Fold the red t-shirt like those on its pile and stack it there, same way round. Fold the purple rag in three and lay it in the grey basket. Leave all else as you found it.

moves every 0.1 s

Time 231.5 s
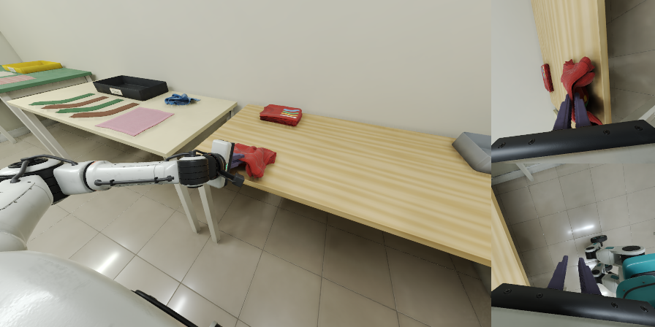C540 R593569240500600500426500432026e626530179 L495597370536548580480588456008e396562307 E524540

L495507494506500498500e493510490
L496508494505500497500e494510490
L496507494505500497500e495510490
L496508494505500498500e495512489
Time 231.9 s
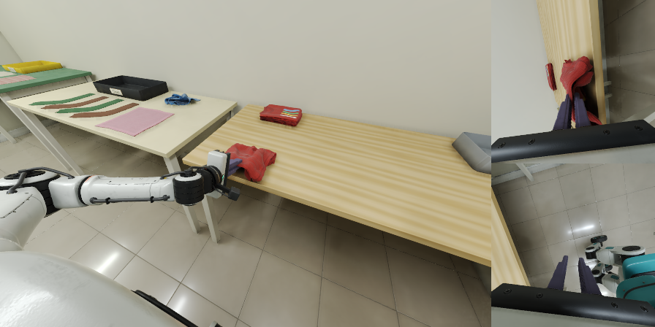C540 R593569240500600500426500432026e626530179 L493600367538541583484591463008e394566303 E524540

L496508494505500498500e495514488
L497508494505500498500e496517486
L497507495506500498500e496519484
L497507495506500497500e497520482
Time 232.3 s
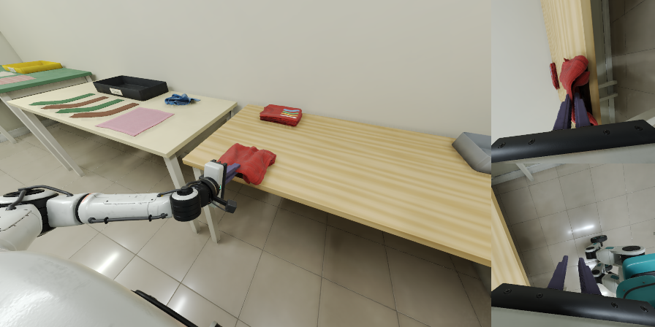C540 R593569240500600500426500432026e626530179 L492603365539533586486594470008e391573297 E524540

L497508495505500497500e497522480
L497508495505500498500e498522478
L497508495505500498500e499522476
L497508496505500498500e500522475
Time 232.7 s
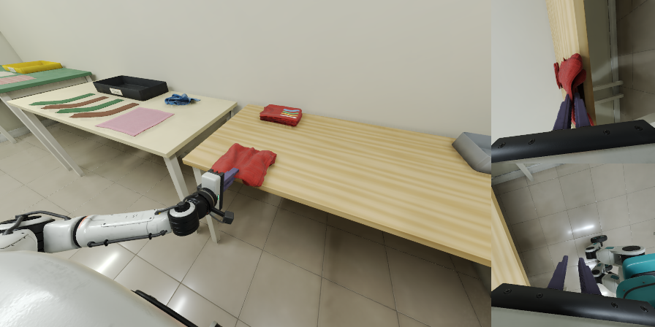C540 R593569240500600500426500432026e626530179 L491607363540525588490597477008e390582287 E524540

L497508496505500498500e501522474
L497507496505499497500e503522472
L497507496505499497500e504521472
L498505498e503513481
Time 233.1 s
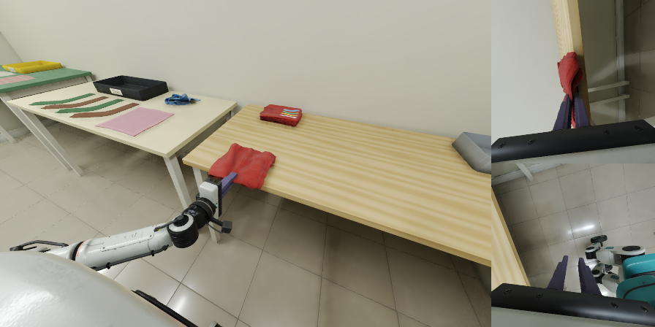C540 R593569240500600500426500432026e626530179 L489610361541519589493598483008e391592276 E524540

L499502499502500500500
hold
L500500500500500500500
hold
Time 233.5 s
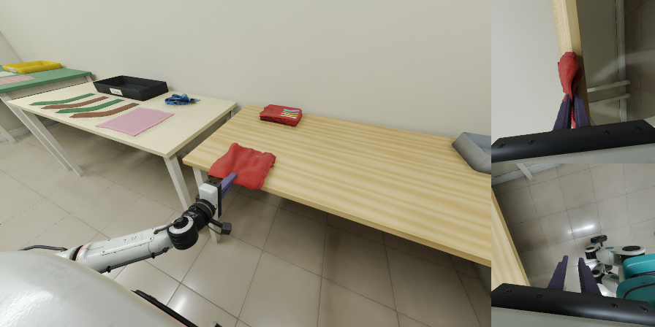C540 R593569240500600500426500432026e626530179 L489610361541518590493598484008e392593274 E524540

hold
L500500500
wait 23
L500496501497500501500
L501493502494500502500e501497509
L503490502493500503500e503499509
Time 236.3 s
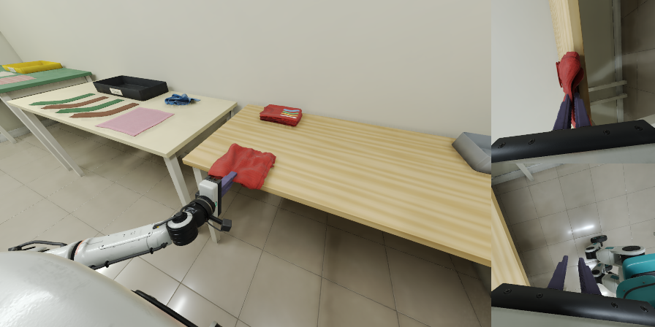C540 R593569240500600500426500432026e626530179 L489609361541522589491597479008e391592276 E524540

L503488503493500504500e506500510
L503484504490500505500e508497516
L503482505488500505500
L504481504487500505500
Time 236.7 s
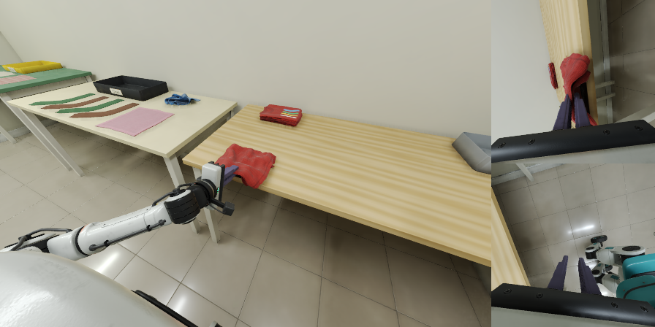C540 R593569240500600500426500432026e626530179 L491602363538538584485593465008e394590283 E524540

L503481504486500506500
L503482504487500506500
L503484503488500505500
L503486503489500505500
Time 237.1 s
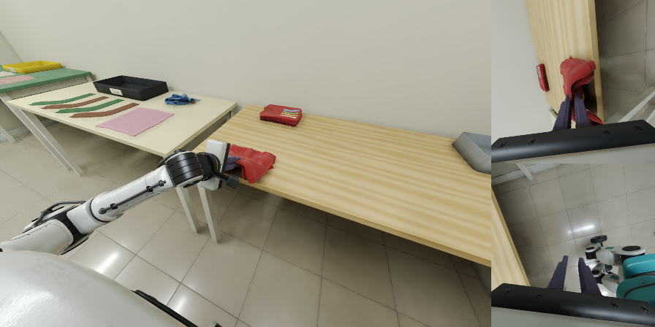C540 R593569240500600500426500432026e626530179 L492594365534557575477582448008e402585297 E524540

L503486503489500505500
L503487503489500505500e519486524
L503487502489500504500e517481524
L502487502489500505500e518482522
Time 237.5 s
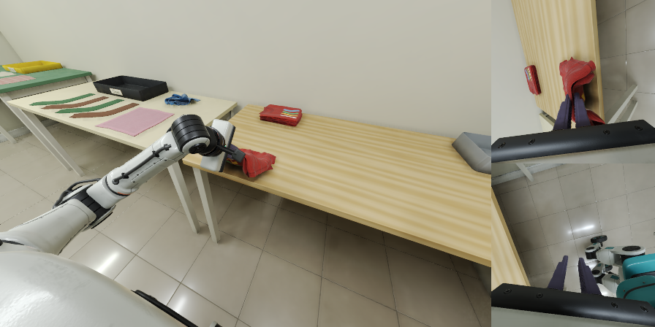C540 R593569240500600500426500432026e626530179 L493589366530569566472573437008e410579307 E524540

L502487503489500505500
L502486503489500505500
L502486503489500505500
L502485503489500505500e518478517
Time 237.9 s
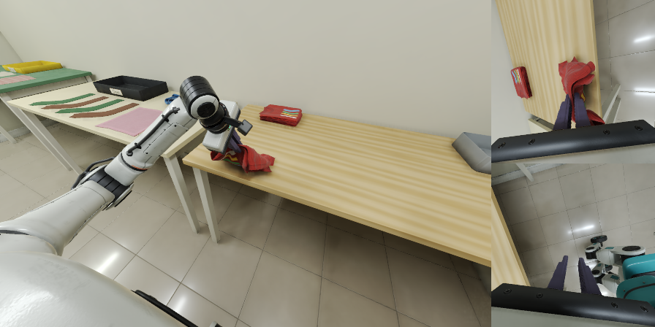C540 R593570240500600500426500432026e626530179 L494582367524582552466557425008e421572315 E524540

L502485504489500505500e514470517
L501484505489500505500e514469515
L502484505488500505500e516469513
L502484504488500505500e517466512
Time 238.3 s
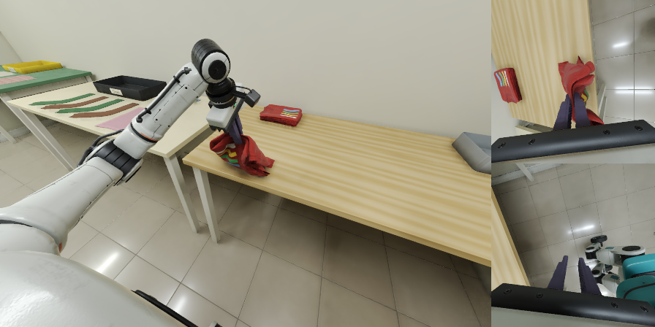C540 R593569240500600500426500432026e626530179 L495576369517592536462540416008e428559322 E524540

L502483504489500505500e515467509
L502484503489500505500e517468507
L501485503489500505500e519471505
L501486502492500504500e515475503
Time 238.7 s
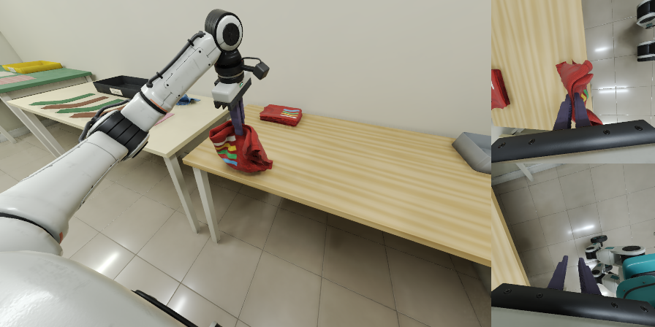C540 R593569240500600500426500432026e626530179 L495569371509598520460522411008e435545326 E524540

Re500500499 L501487502494500503500e510476501
L501488502495500502500e508478500
L501488502495500502500e508477499
L501489501495501502500e510478499
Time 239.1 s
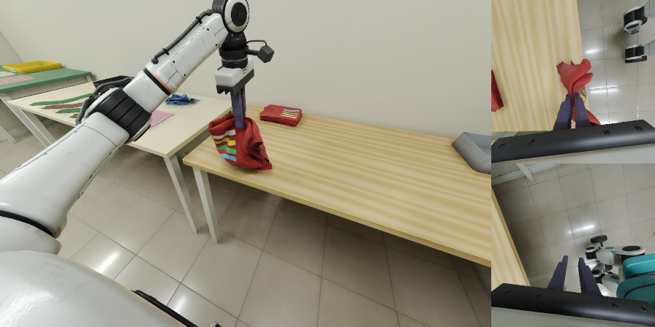C540 R593569240500600500426500432026e626530179 L496563372505599511459512410008e440534326 E524540

L501488501495500502500e512478498
L500489500495500502500e510478497
L499491500496500502500e510479498
L499495500497500502500
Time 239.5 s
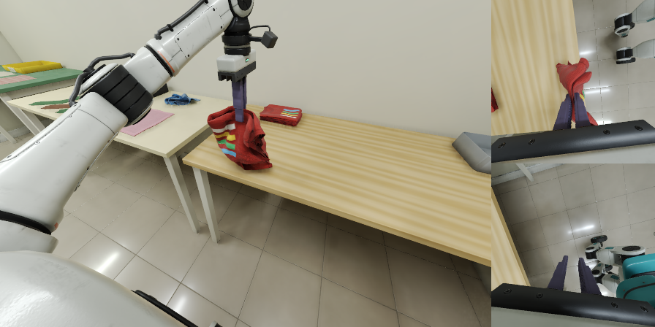C540 R593569240500600500426500432026e626530179 L496559372502600504459504409008e444525325 E524540

L500498500
L500500500500500500500
L500500500
hold
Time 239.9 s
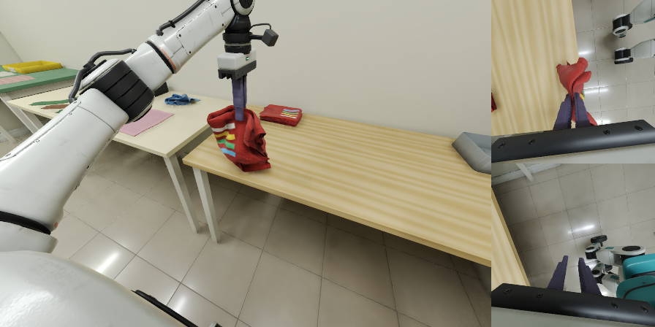C540 R593569240500600500426500432026e626530179 L496558372502600503459503409008e445524324 E524540

L500500500500501500500
L500499499500507500500
L500499499499514500500e498493498
L500499500499517501500e498489496
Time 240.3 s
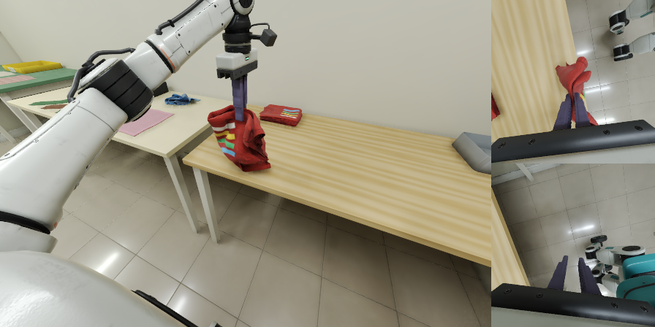C540 R593569240500600500426500432026e626530179 L496558372502600502449503414008e445523324 E524540

L500499500500517501500
L501500500500518500500e498492498
L500500500499518500500
L499499500500517500500e499493499
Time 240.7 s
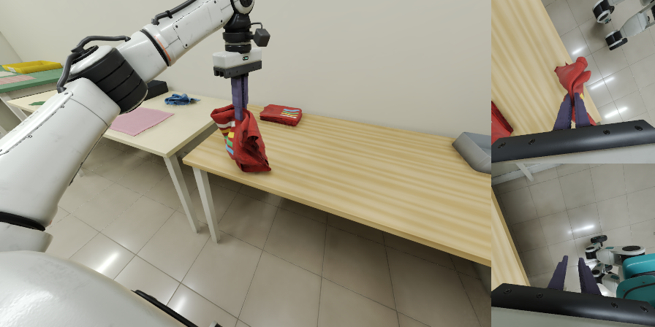C540 R593569240500600500426500432026e626530179 L496558372502600502428502430008e444519323 E524540

L500499499500518501500
L500499499500518501500
L500500500500518500500
L500500500500517500500
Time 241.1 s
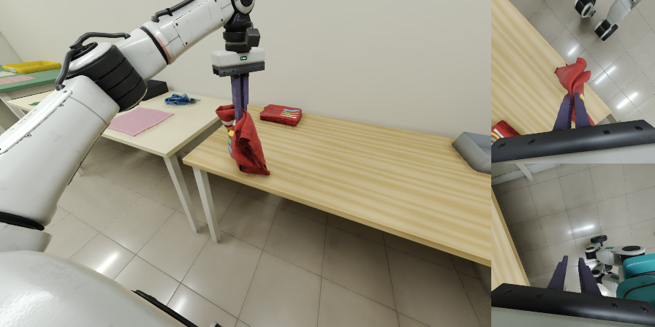C540 R593569240500600500426500432026e626530179 L496558372502600501412502452008e444519323 E524540

L500500500500517501500
L500500500500518501500
L500499500500518500500
L500499500500518500500
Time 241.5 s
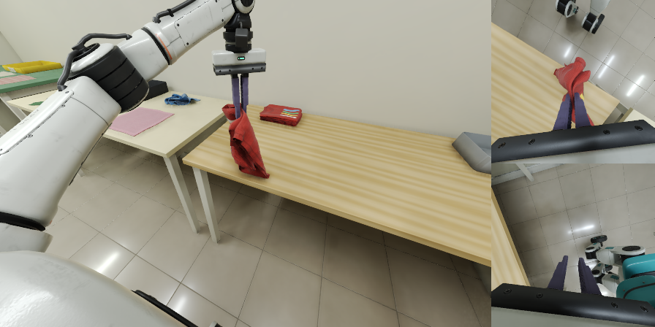C540 R593569240500600500426500432026e626530179 L496558372502600501403502477008e445519323 E524540

L500500500500518501500
L500500500500518501500
L500499500500517500500
L500499500500517500500
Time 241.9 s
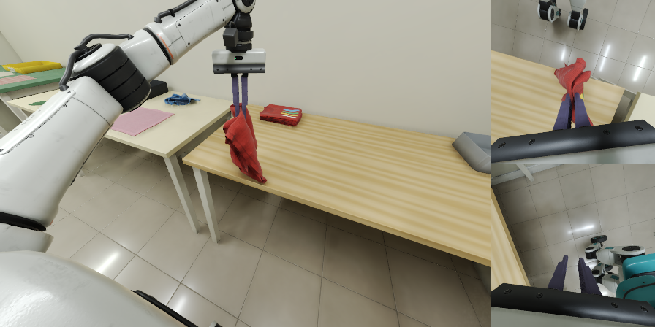C540 R593569240500600500426500432026e626530179 L496557372501600500400501504008e446519323 E524540

L500500500500518501500
L500500500500518501500
L500500500500517500500
L500500500500517500500e500496499
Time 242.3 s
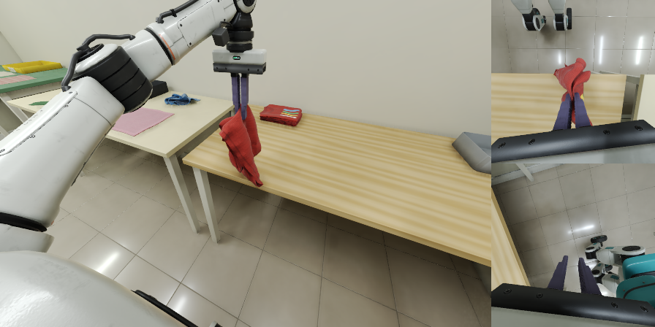C540 R593569240500600500426500432026e626530179 L496558372500600500404500527008e446519323 E524540

L500500500500518501500
L500499500501518500500
L500500501501517500500
L500500501501517500500
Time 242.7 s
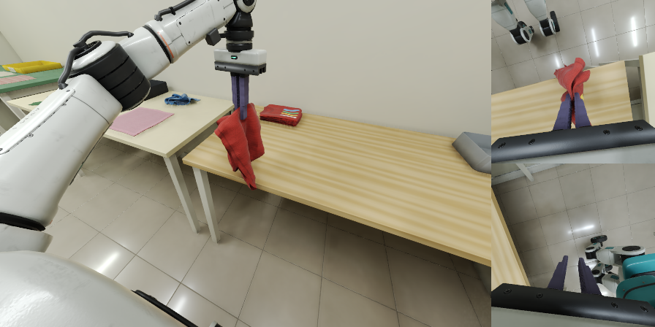C540 R593569240500600500426500432026e626530179 L496557372500600501416500554008e446518323 E524540

L501500501500517500500
L500500501500517500500
L500500501501518500500
L500499501501518500500
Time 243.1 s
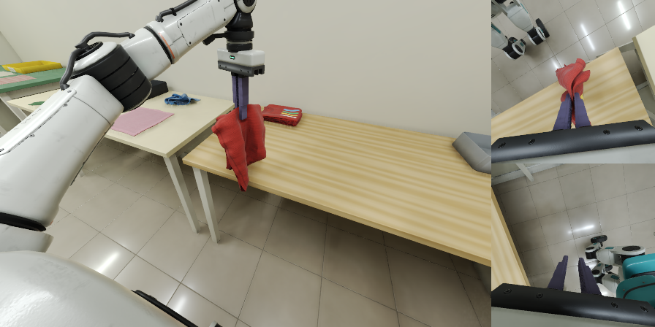C540 R593569240500600500426500432026e626530179 L496558372500600501431499572008e446518323 E524540

L501499501501517500500
L501500501501517500500
L500500501501517501500
L500500501501517501500
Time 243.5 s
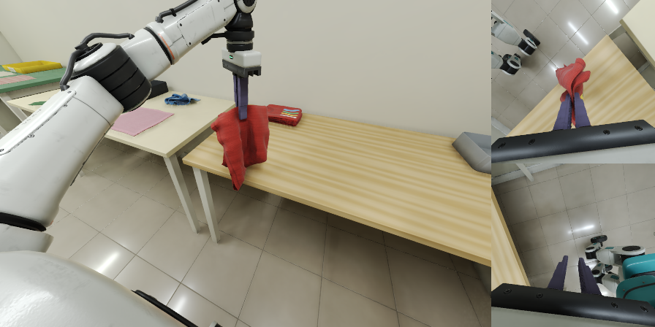C540 R593569240500600500426500432026e626530179 L496557373500600502455498589008e446519323 E524540

L501499501501517500500
L501500501501517500500
L500500501500518500500e499497499
L500500501500518500500
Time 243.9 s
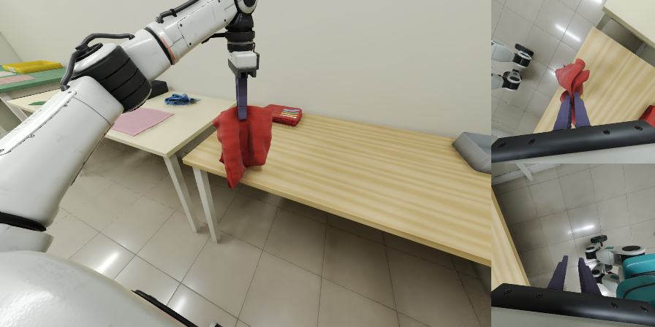C540 R593569240500600500426500432026e626530179 L497558373501600503480497598008e446518323 E524540

L501499502501517500500
L501500502501517500500
L501500501501517500500
L501500501501517500500
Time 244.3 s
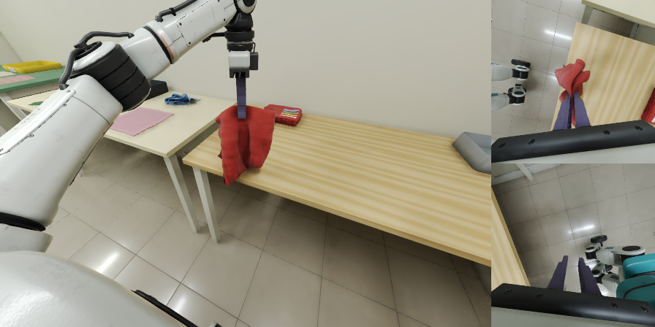C540 R593569240500600500426500432026e626530179 L497557374501600504506496600008e446518323 E524540

L501500502501517500500
L501500502501517500500
L500499501500517500500
L500499501500511500500
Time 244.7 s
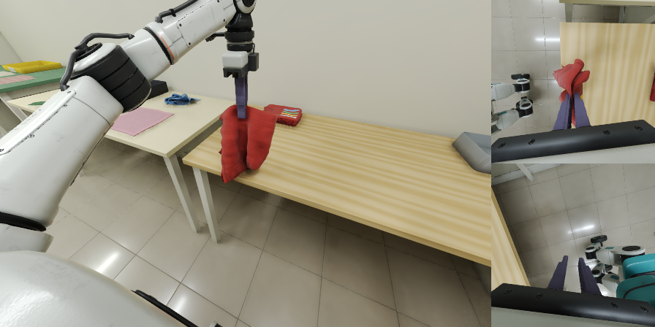C540 R593569240500600500426500432026e626530179 L497557375502600504532495595008e446519323 E524540

hold
hold
hold
hold
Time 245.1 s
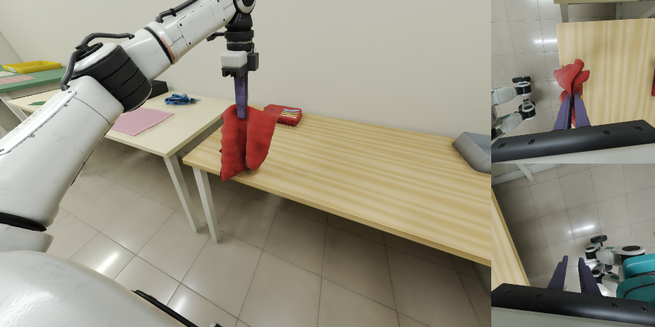C540 R593569240500600500426500432026e626530179 L497557375503600504535495594008e446519323 E524540

L516499508504501499500
L532497516508502497500
L538496518510502496500
L535497518510501496500
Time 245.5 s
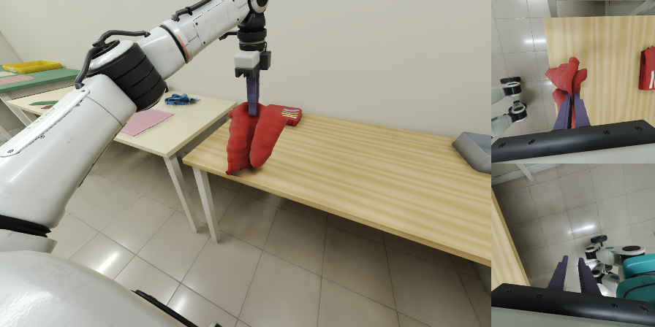C540 R593569240500600500426500432026e626530179 L508556380506599513536485592008e454518322 E524540

L532497518510501496500
L531497516510501496500
L529498514510502496500e511498497
L527498513510502496500
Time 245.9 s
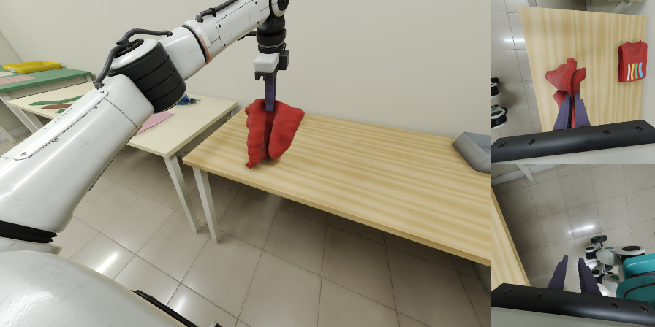C540 R593569240500600500426500432026e626530179 L522556387512596527536470588008e463517320 E524540

L524497512510501496500
L522498510510501496500
L519498509510501496500
L515498507510501496500
